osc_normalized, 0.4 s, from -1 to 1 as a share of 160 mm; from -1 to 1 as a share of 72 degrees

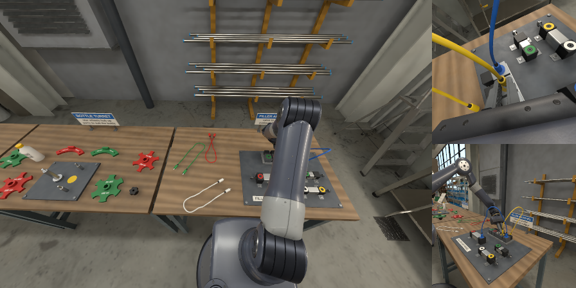R 544 -243 82, -11 -70 -70, -99 14 1, 13. Base. Head 4 50. Camera 19 158 767, 64 4 -77, 7 -100 0

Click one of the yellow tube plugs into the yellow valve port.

[-0.001, 0.002, -0.057, 0.000, 0.000, 0.000, 1.00, 0.000, 0.000, 0.000, 0.000, 0.000]
